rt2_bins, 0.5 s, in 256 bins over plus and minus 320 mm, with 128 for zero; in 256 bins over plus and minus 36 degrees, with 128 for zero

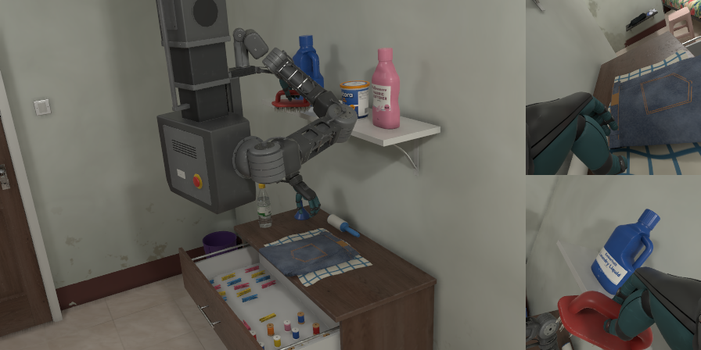R 490 167 674, 23 14 -96, 87 42 27, 2, tips 15 35 124, 21 54 126, 4 50 123, -12 50 121. L 583 231 127, 0 3 -100, -22 98 3, 42, tips 15 -18 124, 21 -75 125, 4 -75 125, -13 -76 122. Base. Camera -825 -1423 1094, 55 76 -34, 79 -61 -9

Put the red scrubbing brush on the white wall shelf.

0 169 113 125 121 145 101 255 128 128 128 128 128 128 128 128 128 128 128 128 128 128 128 128 128 128 143 128 128 128 128 128 128 128 128 128 128 128 128 128 128 128
